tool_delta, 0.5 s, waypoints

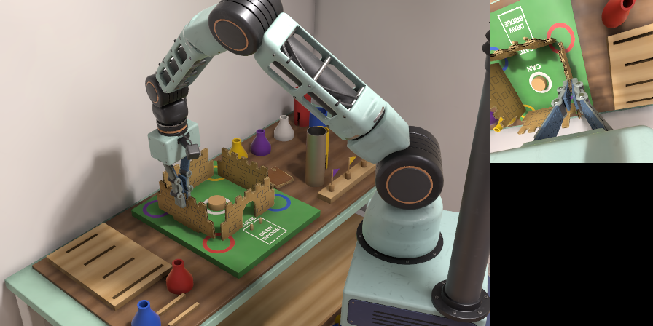R -155 876 1240, 4 100 5, -66 6 -75, 5. Base. Camera 986, -1 54 84, 100 2 0

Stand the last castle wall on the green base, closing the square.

R500493508493500500497 B500500500
